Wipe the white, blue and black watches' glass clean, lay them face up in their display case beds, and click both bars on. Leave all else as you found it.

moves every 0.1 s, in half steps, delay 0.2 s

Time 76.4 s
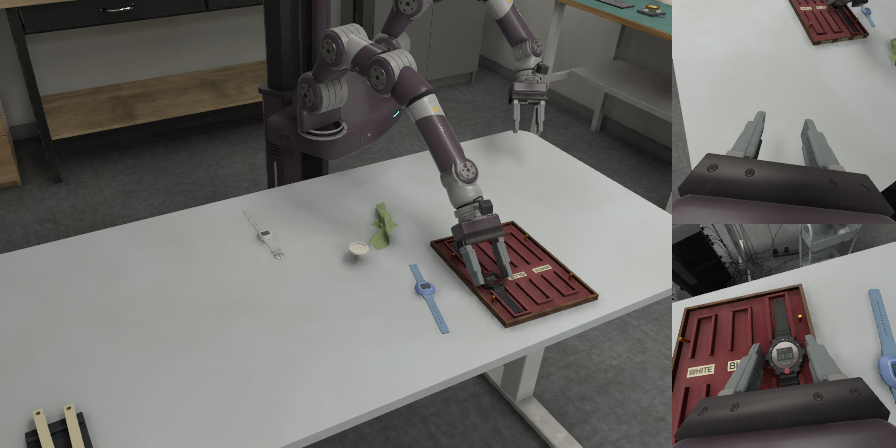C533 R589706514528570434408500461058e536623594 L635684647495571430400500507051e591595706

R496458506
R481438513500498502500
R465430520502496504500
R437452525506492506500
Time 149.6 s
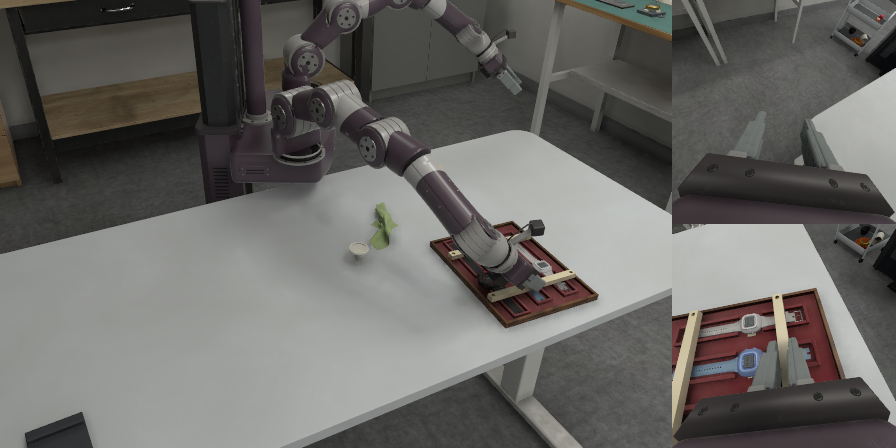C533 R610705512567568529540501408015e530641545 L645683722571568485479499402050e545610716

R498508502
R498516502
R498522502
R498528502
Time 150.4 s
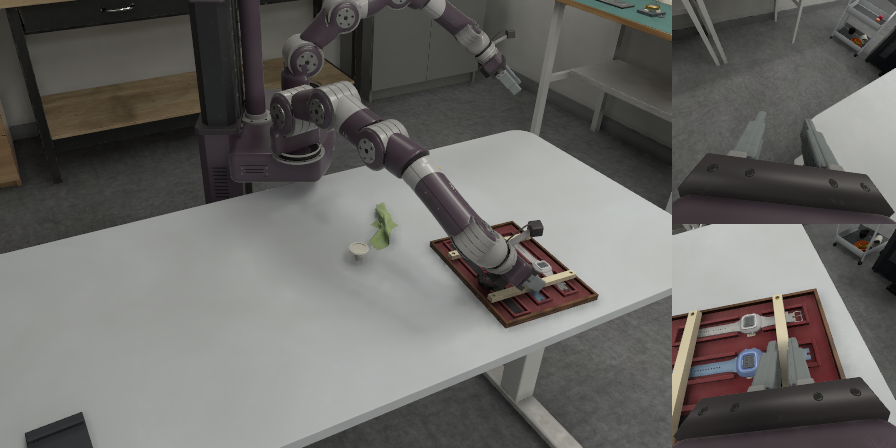C533 R610705512568567529540500408015e530643544 L645683723572568484479499402050e546610716

R498528502
R498516502
R498502502
R498492502
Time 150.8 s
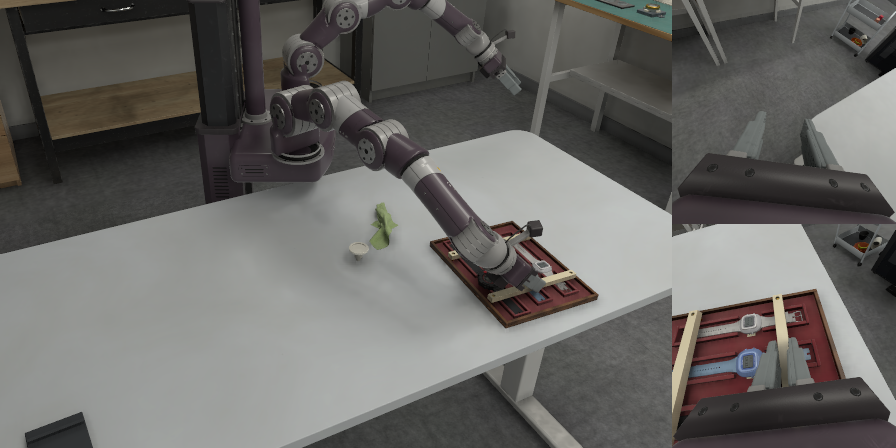C533 R610705512568567529540500408015e530643544 L645684723572568484479499402050e546610716

R498490502
hold
hold
hold
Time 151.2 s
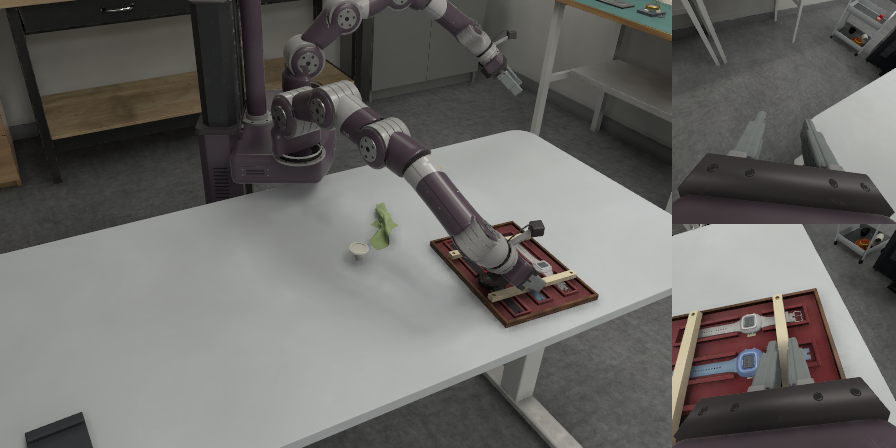C533 R610705512567568530540501408015e530641545 L646683722571568485479499402050e546610716

hold
R496494502500500500520
hold
R496498504
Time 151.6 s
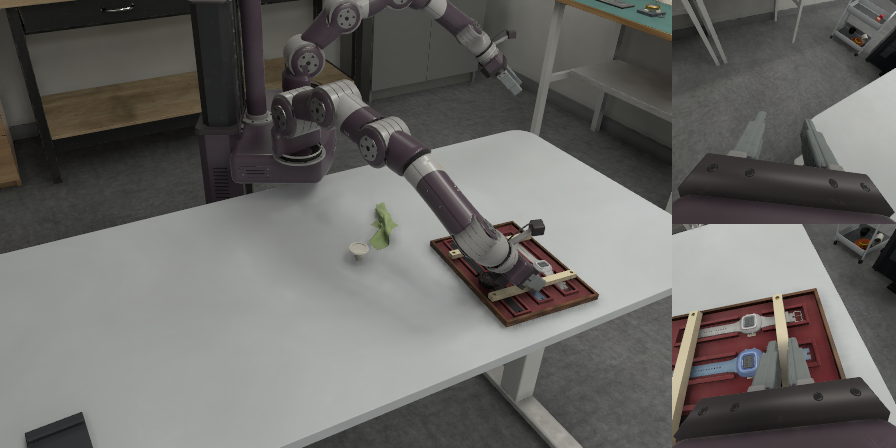C533 R610704512567568529540500408017e530641545 L645683722571568485479499402050e545610716

hold
hold
R498502502
hold
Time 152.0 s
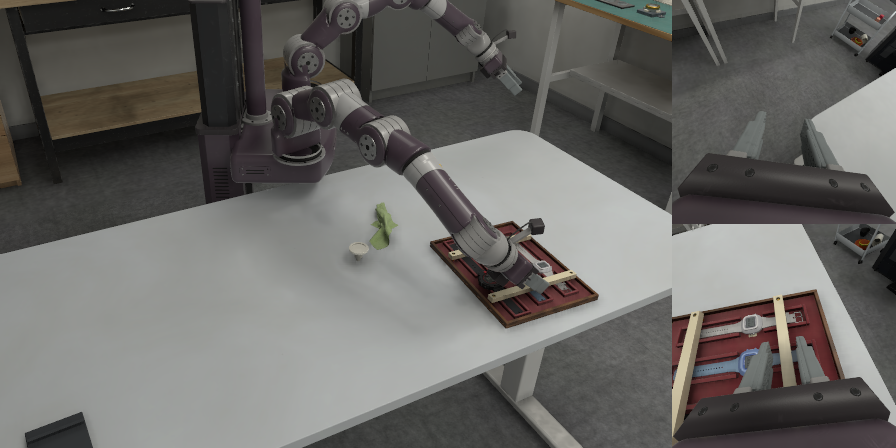C533 R610704512567568529540500408035e530641545 L645683722571568485479499402050e546610716

R496484500
R488464497
R466442490
R449426481
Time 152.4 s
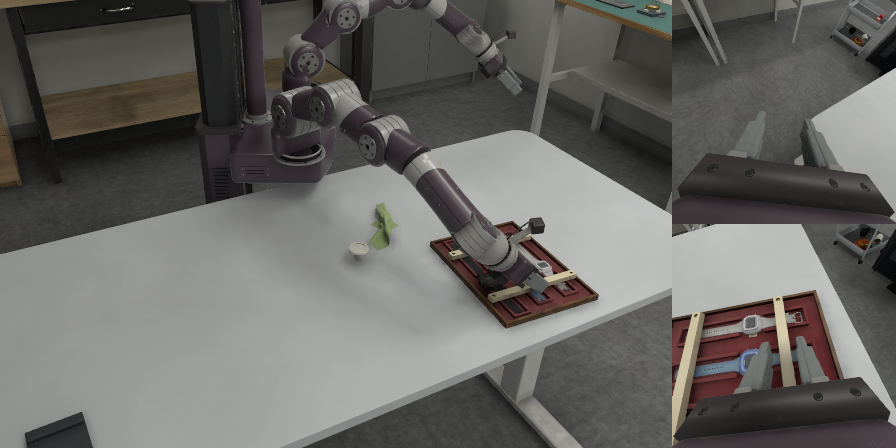C533 R609701511567568529540500408035e529638545 L645683722571568485479499402050e546610716

R437420477
R435422477
R437420477
R443426477
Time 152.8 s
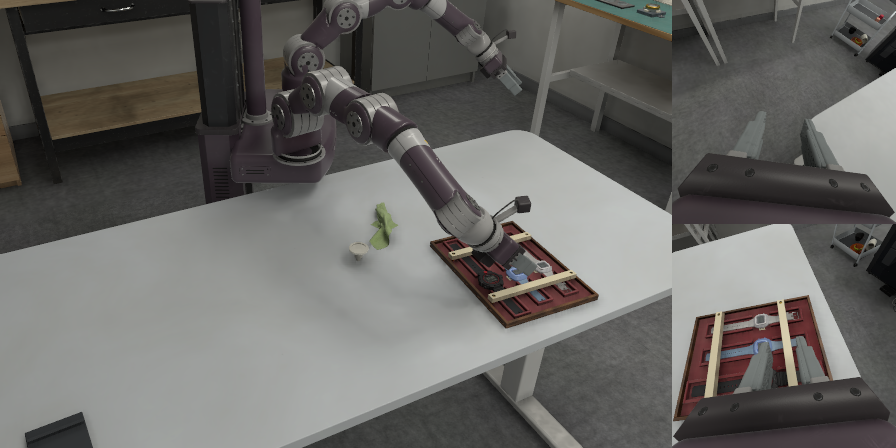C533 R599687507568568529539500408035e523628544 L645683722571568485479499402050e546610716

R463452486
hold
hold
hold
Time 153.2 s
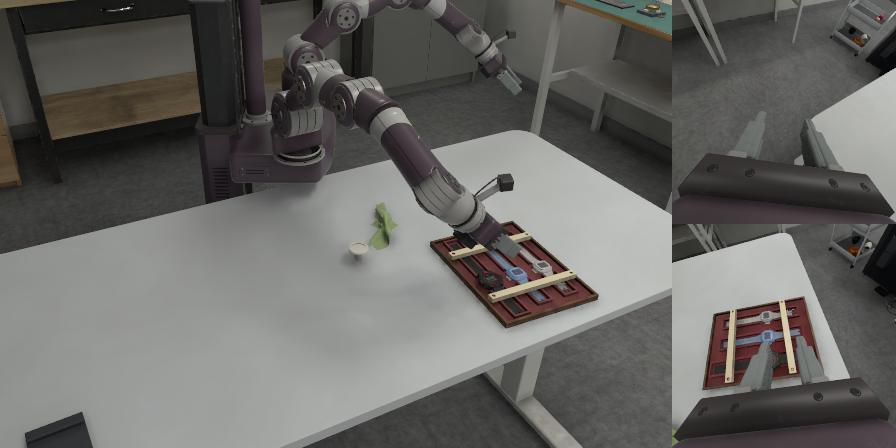C533 R589675503568568529540500408035e517620544 L645683722571568485479499402050e546610716

hold
R496496502
hold
hold
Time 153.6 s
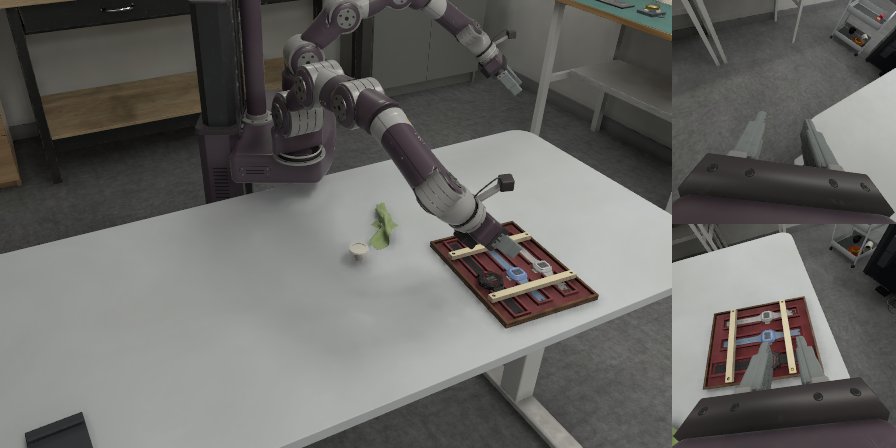C533 R589675503567568530540500408035e517620544 L645683722571568485479499402050e546610716

hold
hold
hold
hold
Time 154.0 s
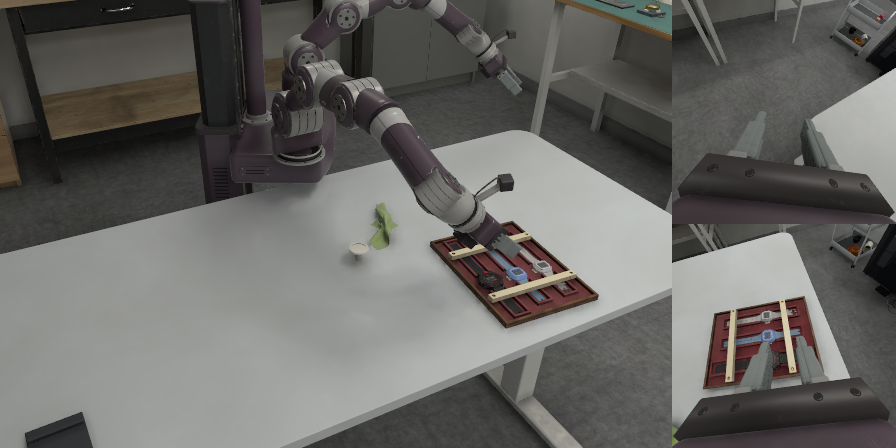C533 R589675503567568530540500408035e517620544 L645683722571568485479499402050e546610716

hold
hold
hold
hold
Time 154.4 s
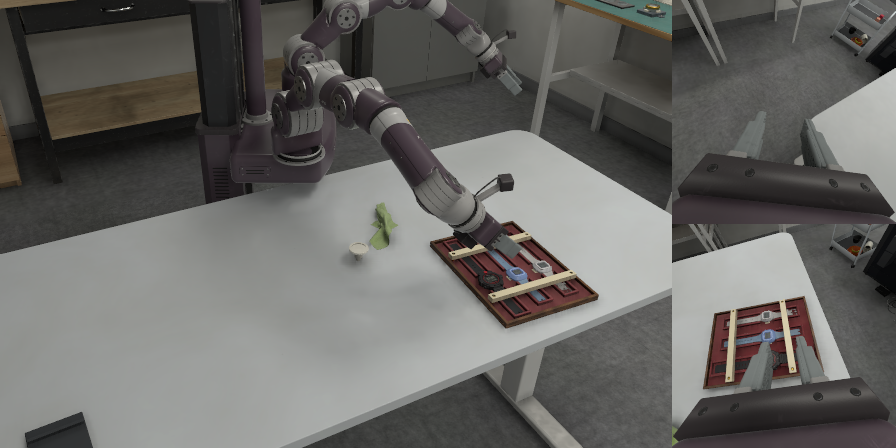C533 R589675503567568530540500408035e517620544 L645683722571568485479499402050e546610716

hold
hold
hold
hold
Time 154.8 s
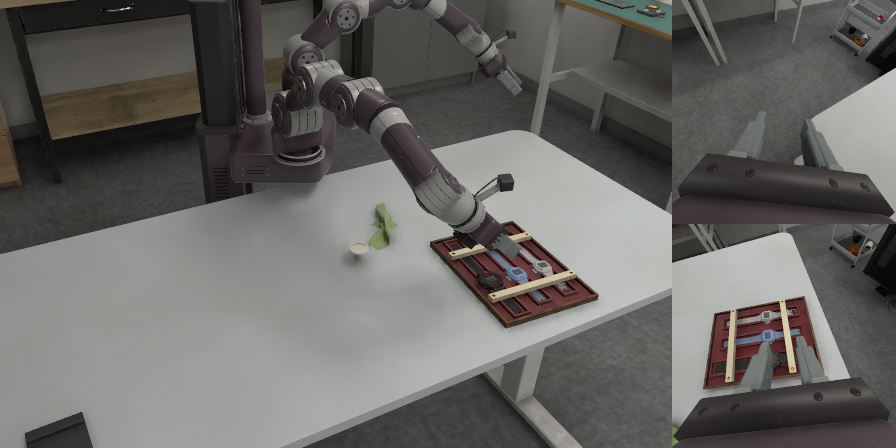C533 R589675503567568530540500408035e517620544 L645683722571568485479499402050e546610716

done
